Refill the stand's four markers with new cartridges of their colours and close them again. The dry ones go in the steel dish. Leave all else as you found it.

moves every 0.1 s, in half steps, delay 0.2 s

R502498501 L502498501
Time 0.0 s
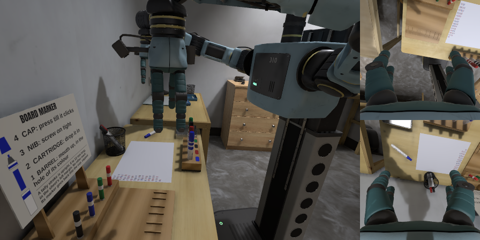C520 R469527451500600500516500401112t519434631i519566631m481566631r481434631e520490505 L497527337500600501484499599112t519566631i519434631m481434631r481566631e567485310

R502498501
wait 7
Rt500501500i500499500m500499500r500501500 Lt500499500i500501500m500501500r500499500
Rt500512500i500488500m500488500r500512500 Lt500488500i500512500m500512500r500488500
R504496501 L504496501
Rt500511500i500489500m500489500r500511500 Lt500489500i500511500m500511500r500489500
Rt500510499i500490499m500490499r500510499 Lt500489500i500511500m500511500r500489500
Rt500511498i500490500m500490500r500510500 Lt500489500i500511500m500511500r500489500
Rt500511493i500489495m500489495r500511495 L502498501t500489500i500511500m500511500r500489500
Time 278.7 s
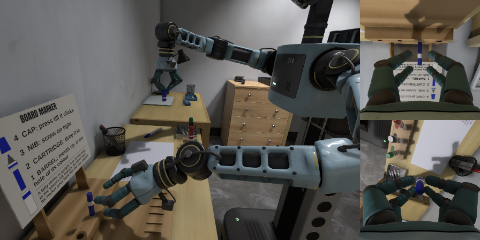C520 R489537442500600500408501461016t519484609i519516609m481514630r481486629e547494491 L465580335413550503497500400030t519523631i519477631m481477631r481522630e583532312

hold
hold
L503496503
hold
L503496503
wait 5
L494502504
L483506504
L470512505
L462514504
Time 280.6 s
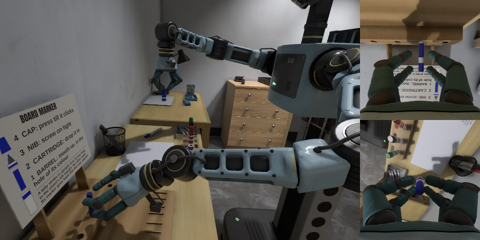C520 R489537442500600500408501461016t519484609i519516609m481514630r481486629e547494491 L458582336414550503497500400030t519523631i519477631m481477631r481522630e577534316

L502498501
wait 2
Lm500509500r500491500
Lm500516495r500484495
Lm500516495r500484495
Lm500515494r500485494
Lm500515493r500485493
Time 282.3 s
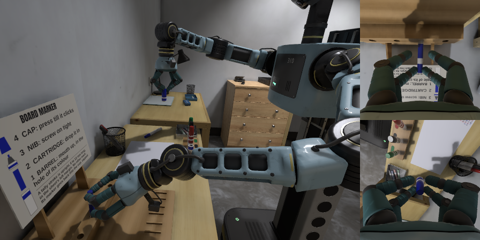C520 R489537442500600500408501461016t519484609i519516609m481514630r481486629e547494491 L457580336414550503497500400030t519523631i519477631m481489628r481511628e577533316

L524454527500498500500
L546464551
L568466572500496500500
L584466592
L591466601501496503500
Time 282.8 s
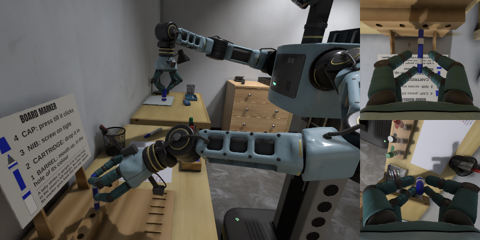C520 R489537442500600500408501461016t519484609i519516609m481514630r481486629e547494491 L462571341414551502498500400030t519523631i519477631m481489628r481511628e580529312

L595468607502496501500
L596470609
L596472611500496500500
L596472611
L597474612500496500500
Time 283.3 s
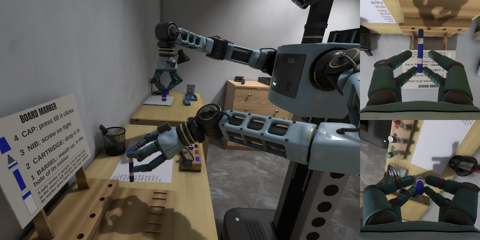C520 R489537442500600500408501461016t519484609i519516609m481514630r481486629e547494491 L478565359414550500501500400030t519523631i519477631m481489628r481511628e584530311

L598474610
L598476610500496500500e464546546
L598478610500496500500e457552558
L597478608
L593482602500496500500
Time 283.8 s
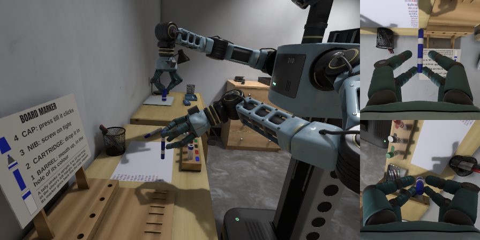C520 R489537442500600500408501461016t519484609i519516609m481514630r481486629e547494491 L497560381414550498503500400030t519523631i519477631m481489628r481511628e581536316

L583486589
L569490575500496500500
L553498556
L538506539
L523514524500498500500
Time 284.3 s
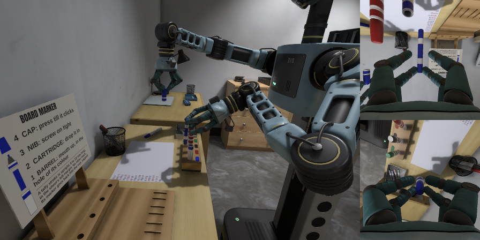C520 R489537443500600500408501461016t519484609i519516609m481514630r481486629e547493491 L516557402414550495505500400030t519523631i519477631m481489628r481511628e572549333

L513518512
L505514504
hold
hold
hold
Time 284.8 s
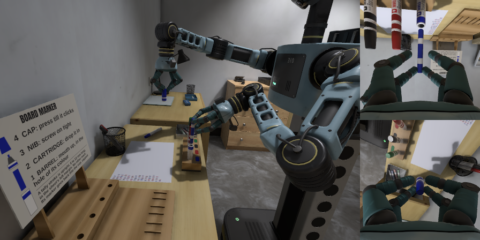C520 R489537443500600500408500461016t519484609i519516609m481514630r481486629e547494491 L520560406414550494507500400030t519523631i519477631m481489628r481511628e572551336

hold
hold
hold
hold
hold
L502500501
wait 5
L501502498502500501500
L501504498
L499508497504500501500
L501510498
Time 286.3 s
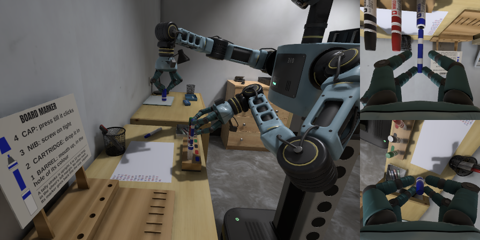C520 R489537443500600500408500461016t519484609i519516609m481514630r481486629e547494491 L519560406414550495506500400030t519523631i519477631m481489628r481511628e572551335

L501514498
L502514501
L502510501
L502506501
hold
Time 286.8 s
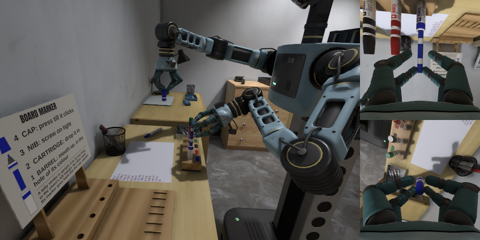C520 R489537443500600500408500461016t519484609i519516609m481514630r481486629e547494491 L519563405413550495506502400030t519523631i519477631m481489628r481511628e573551334

hold
hold
L502510501
L502526501
L502550501
L503570503499500497500
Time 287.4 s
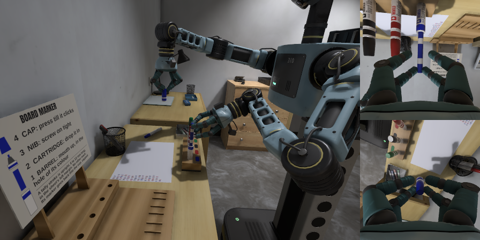C520 R489537443500600500408500461016t519484609i519516609m481514630r481486629e547494491 L519564405413550495507502400030t519523631i519477631m481489628r481511628e574552334

L504576501
L504572501e512508496
L502554501
L502538501
L502520501
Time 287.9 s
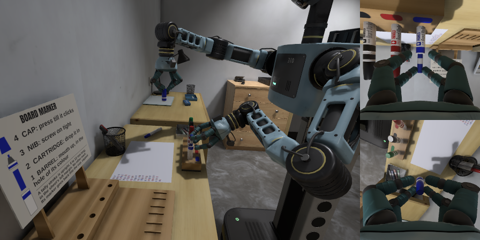C520 R489537443500600500408500461016t519484609i519516609m481514630r481486629e547494491 L519578405414551495507501400030t519523631i519477631m481489628r481511628e577554333

hold
hold
hold
Lm500496499r500504499
Lm500494498r500507498
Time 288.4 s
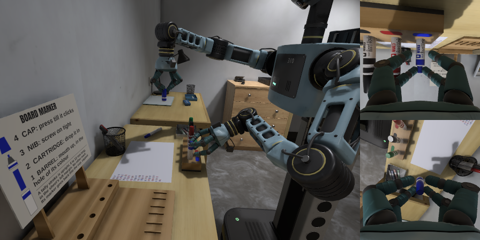C520 R489537443500600500408500461016t519484609i519516609m481514630r481486629e547494491 L519582405414551495507501400030t519523631i519477631m481489628r481511628e578554333

Lm500494498
Lm500492499r500508499
Lm500492502r500508502
Lm500495503r500504503
Lm500499503r500501503
Lm500500503r500500503
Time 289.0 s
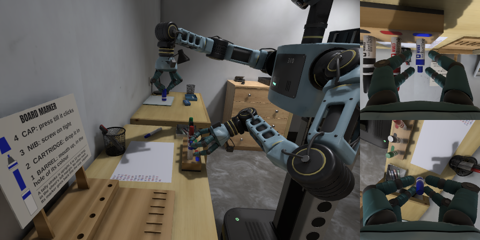C520 R489537443500600500408500461016t519484609i519516609m481514630r481486629e547494491 L519582405414551495507501400030t519523631i519477631m481480627r481520627e578554333

Lm500500502
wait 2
R509502493499496502500 L501510503499500502500
R518506481499492502500 L501520503
R533514459498482499500 L503526503
R549520438498474499500 L503524503499500502500
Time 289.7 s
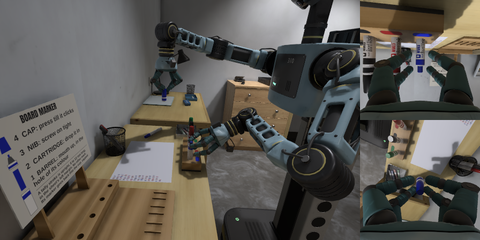C520 R489537442500600500408500460016t519484609i519516609m481514630r481486629e547494491 L519582406414551495507501400030t519523631i519477631m481478631r481522631e578555333

R565528418498466499500 L501516503
R575534405500462500500
R580538401500460500500
R581542399500460500500
R582546402498460499500
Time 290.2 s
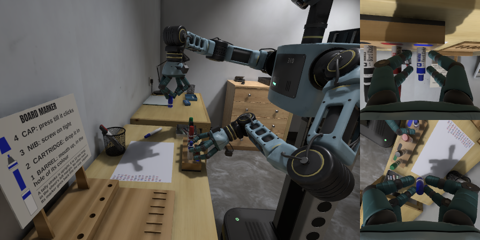C520 R500542428500600500418500443016t519484609i519516609m481514630r481486629e546496487 L519586406413550494507500400030t519523631i519477631m481478631r481522631e579556334

R580550407498460499500
R572550417498462499500
R560546431498464499500
R543538451498470499500
R529530471497476501500
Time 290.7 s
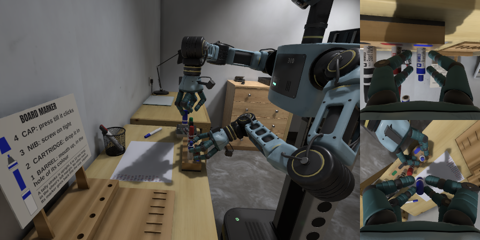C520 R514551410500600500435500424016t519484609i519516609m481514630r481486629e546500479 L519586406414550494507501400030t519523631i519477631m481478631r481522631e579556334

R516530487499484502500
R510532496499488502500
R504530500500494500500
R504526501
hold
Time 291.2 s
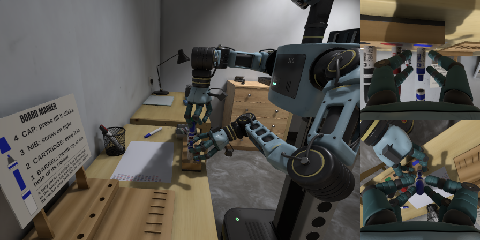C520 R520559403499600500449499414016t519484609i519516609m481514630r481486629e547503475 L519586406414550494507501400030t519523631i519477631m481478631r481522631e579556334

hold
hold
hold
hold
hold
hold
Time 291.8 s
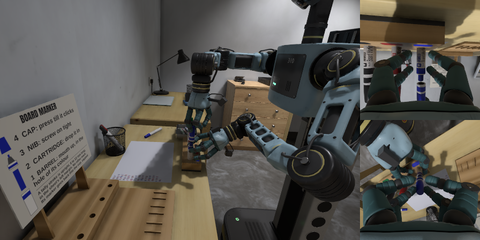C520 R520562403500600500450500414016t519484609i519516609m481514630r481486629e547505475 L519586406414550494507501400030t519523631i519477631m481478631r481522631e579556334

R501502503
R499506504498500499500
R499510504
R500510504
R501510503
R503510503
R502510501
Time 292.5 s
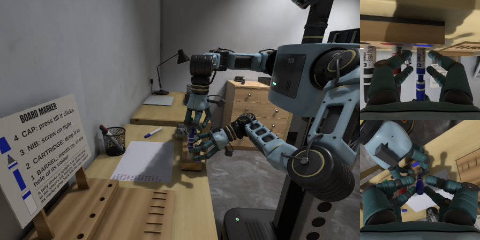C520 R520564403500600499450499414016t519484609i519516609m481514630r481486629e547506475 L519586406414550494507501400030t519523631i519477631m481478631r481522631e579556334

R502510501
R502510501
R503510503
R503508503
hold
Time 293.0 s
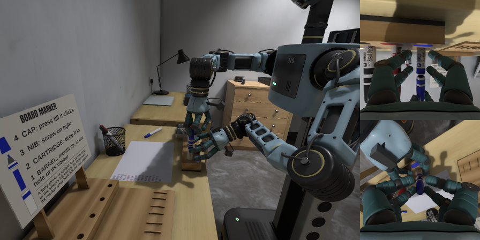C520 R520566403500600499450499414016t519484609i519516609m481514630r481486629e547507475 L519586406414550494507501400030t519523631i519477631m481478631r481522631e579556334

R502502501
hold
hold
R501498503
hold
hold
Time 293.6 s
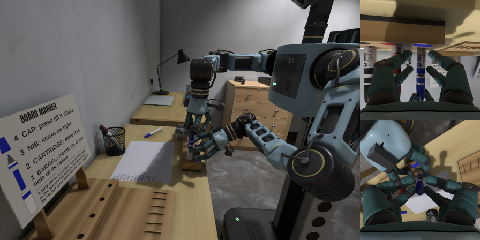C520 R520567403500600499450499414016t519484609i519516609m481514629r481486629e547507475 L519586406413550494507501400030t519523631i519477631m481478631r481522631e579556334

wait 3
Lm500509500r500491500
Lm500516495r500484495
Lm500516495r500484495
R502500501 Lm500515494r500484494
Lm500515493
Lr500485494
hold
Lm500514494r500484494
